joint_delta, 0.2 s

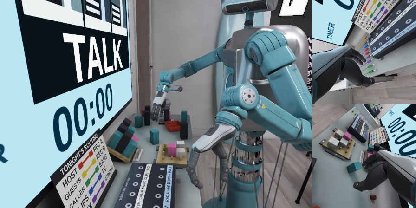R joints 67 30 -81 100 61 -51 -4, 463 -19 127, 10 -3 -99, 31 95 0, 58, tips 15 10 124, 21 84 125, 4 84 125. L joints -20 23 45 134 19 -86 -2, 266 541 165, -14 32 -94, -92 -40 0, 58, tips 15 -10 124, 21 -83 125, 4 -84 125. Torso joints 336. Base. Camera 344 987 482, 13 -95 -27, -99 -13 -1

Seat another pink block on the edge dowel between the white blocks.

R494566516515486509508499t500500500i500500500m500500500 L500500500500500500500500t500500500i500500500
